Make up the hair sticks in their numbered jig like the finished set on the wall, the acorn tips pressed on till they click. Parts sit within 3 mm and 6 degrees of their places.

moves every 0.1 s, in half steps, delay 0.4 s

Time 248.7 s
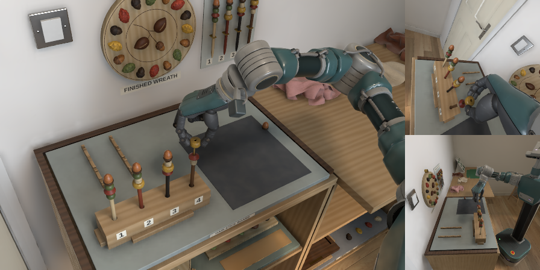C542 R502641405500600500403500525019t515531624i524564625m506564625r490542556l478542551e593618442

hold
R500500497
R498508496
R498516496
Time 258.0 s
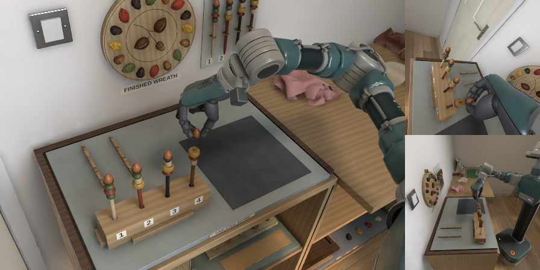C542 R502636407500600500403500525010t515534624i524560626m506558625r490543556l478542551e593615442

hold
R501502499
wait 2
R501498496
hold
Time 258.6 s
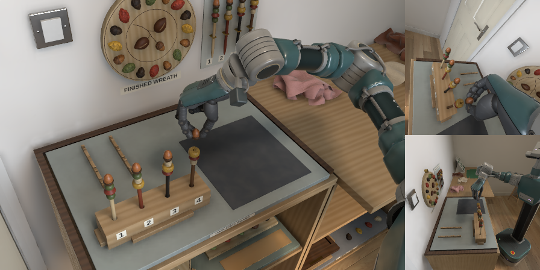C542 R502636407500600500403500525010t515534624i524560626m506558625r490543556l478542551e593615442

R501504493
R499512489
R499518486
R498516490
R500514494
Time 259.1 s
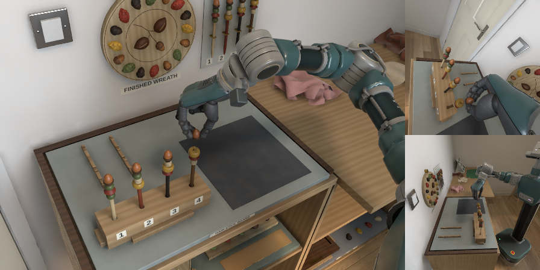C542 R502636407500600500403500525010t515534624i524560626m506558625r490543556l478542551e593616442

R500512497
R501510499
hold
Rt502511497i498490497
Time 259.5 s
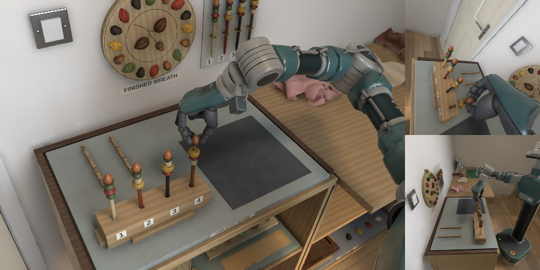C542 R502640405500600500403500525010t515534624i524560626m506558625r490543556l478542551e593617442

R501498496
hold
hold
hold
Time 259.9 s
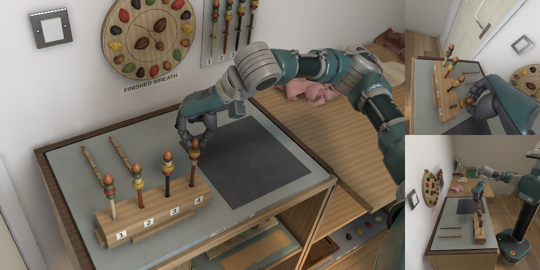C542 R502641405500600500403500525010t515534624i524560626m506558625r490543556l478542551e593618442

R498502496t502514496i498489496m501496499
R497506494t503518494i498487495m500494498
R497510494t503519494
R500510494i497487495m500493497
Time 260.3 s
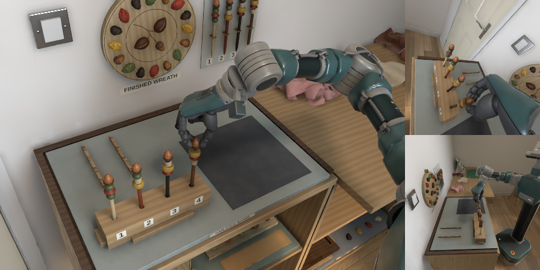C542 R502641405500600500403500525010t515534624i524559626m506558625r490543556l478542551e593618442

R501510496i497487495
R501512499t503519493
R501514499
R501516499
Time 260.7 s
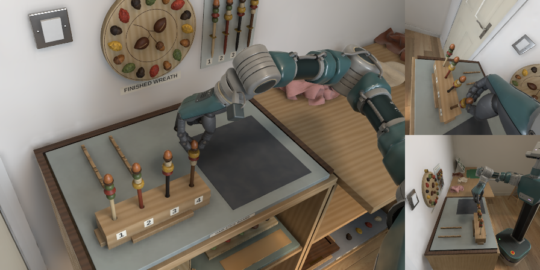C542 R501643405500600500403500525009t514534624i524559626m506558625r490543556l478542551e592618442

hold
hold
R501506499t504517495m500495498
R503496497t504515495i497489496
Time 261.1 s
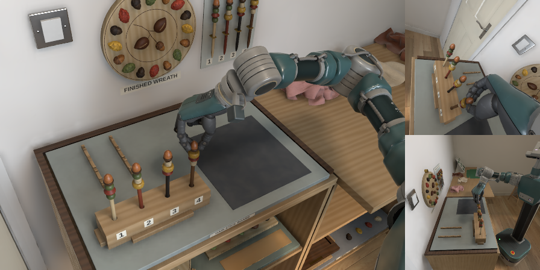C542 R501643405499600500403499525009t514534624i525559626m506558625r490543556l478542551e593619442

R501490496t504514496m500496498
R501486496t503514496
R501486496t503513496i497490496
R503488497m500497499
Rt503513496
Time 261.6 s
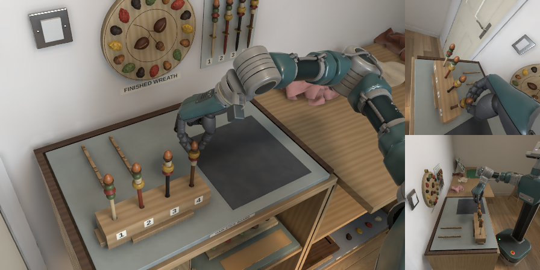C542 R501643405500600500403500525010t515534624i524559626m507558625r490543556l478542551e592618442

Rt502509498i499493498m500499500
hold
hold
R497504497498500493500t502508498i498493498
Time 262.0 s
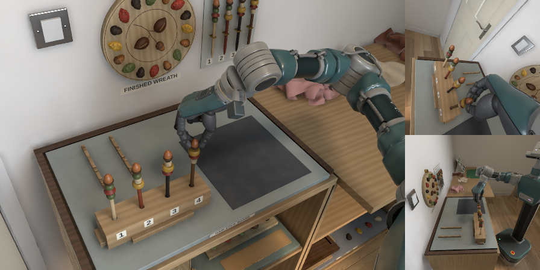C542 R501641405500600500403500525010t515534625i524559625m506558625r490543556l478542551e592617442

R497510497496500486500t502507498r500500501
R497512497i498494498l501499501
R500508497t501506498m500500499r500499502
R503504497r500499502l501499502
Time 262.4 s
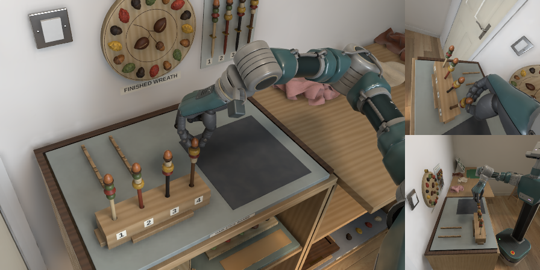C542 R501641405500600500403500525010t515533625i524559626m506558625r490543556l478542551e591617442

R503502497i499495498
Rr500500501
Rr500500501l500500501
hold
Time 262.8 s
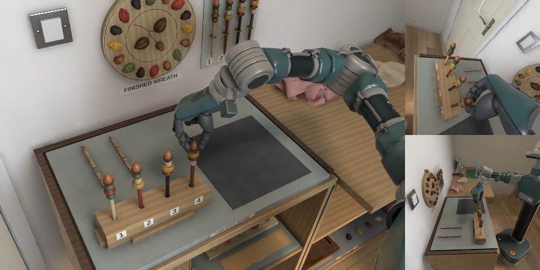C542 R501643405506600498403506525011t515533625i524559626m506558625r490542557l479541552e590618441

hold
Rt500503499i500498499
Rt500499500i500499500
Ri500501500m500501500
Rt500499500i500502500m500502500
Rt500498500i500503500m500503500
Rt500497500i500503500m500504500
Rt500496500i500505500m500505501r500500502l500500501
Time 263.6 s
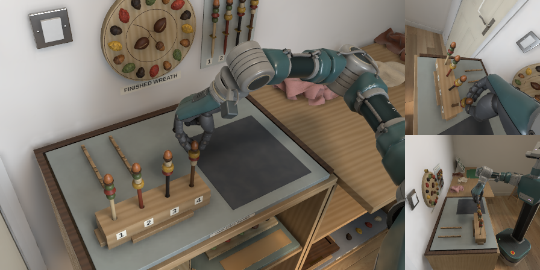C542 R501643405506600498403506525014t515531625i524560625m506559624r490542559l478541554e590618441

Rm500505501l500500502
Rl500500503
Rt500500499r500500502l500500502
Rr500500502l500500502
Rr500500502
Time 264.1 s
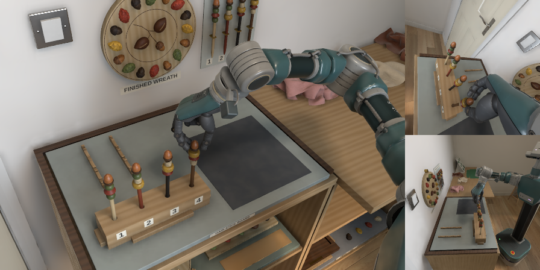C542 R501643405506600498403506525023t515527625i524565625m506565625r490542561l478541555e590618441

Rr500500502
Rl501500501
hold
R500488497t500499500i500501500m500501500r500499501l501499501e501486499
R500464497e497480497
R488446489r500499501e480472492
R466442475r500499501l500499501
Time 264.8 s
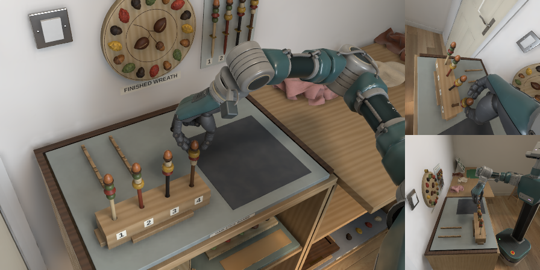C542 R501643405506600498403506525024t515527624i524566625m506566625r490542564l478540558e590618441

R443448462501500501500
R425456451502500504500
R420468449502500507500
R418482447502500507500
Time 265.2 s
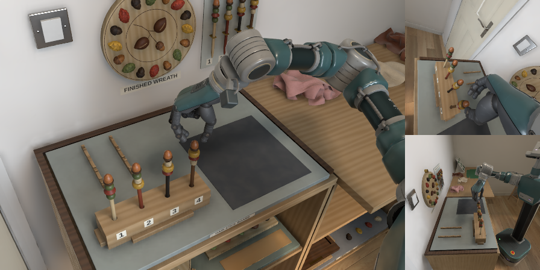C542 R498634403506600498403506525026t515526624i524567625m506567625r490541565l479539559e585612440

R425502451502502507500
R437520459502502507500
R456534471
R476540481e484514494
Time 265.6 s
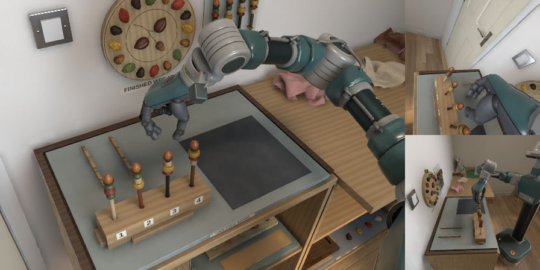C542 R482627393503600499403503525026t515526624i524567625m506567625r490540566l478539560e569607433

R491534489
hold
hold
hold
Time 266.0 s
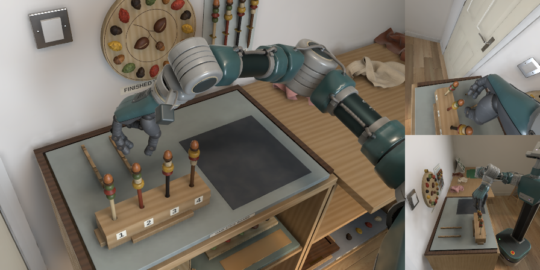C542 R472633387500600500403500525026t515526624i524567625m506567625r490540566l478539560e561609429

R501514499
R501530499
R503536497500498500500
R501528496t500502500i500497500m500497500
R501518496t500504500i500495500m500495500
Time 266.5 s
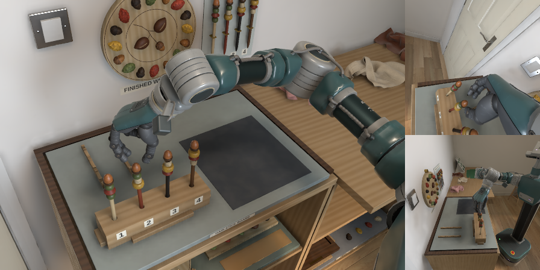C542 R472636387500600500403500526026t515526624i524567625m506567625r490540566l478539560e561610429

R501510496m500495500
Rt500504501i500495500m500494500
R500500497i500495500m500494500
Rt500504500i500495500m500494500
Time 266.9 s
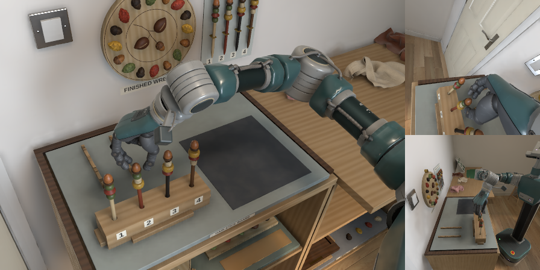C542 R472642387500600499403500525024t515527624i524566625m506566626r490540566l478539560e561614430

Rt500501500i499495500m500499500
Ri499494500m500500499
Rt501505498i499498499m500497498
Rt501510497i499498498m500494498r500500498l501501498
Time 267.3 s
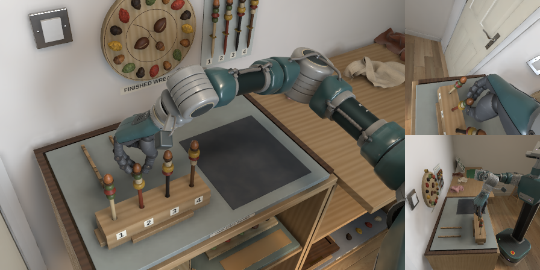C542 R472643387500600499403500525014t515531625i524560626m506559626r490540566l478539560e561614430

Rm500495499r500500497
Rt501510498i499497499l501500497
Rt501510498i500496499m499495498r500500497l501500497
Rr500500497
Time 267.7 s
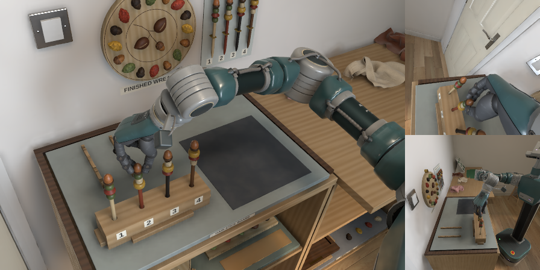C542 R472643387500600499403500525012t515530625i524557626m506558625r490540566l478539560e561614430

Rt500510497l500500498
Rr500500497l500500498
Ri499496499l500500498
R500496497
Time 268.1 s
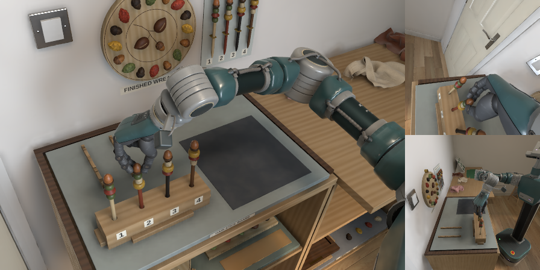C542 R472643387500600500403500525011t515532625i524558625m506558626r490540562l479539556e561614430

R501494499501500499500t500508498i499497499r500501498l500501498
R504494501498500493500
R506496503498500487500l500501499
R503500503497500489500t500508498r499502500l500501500
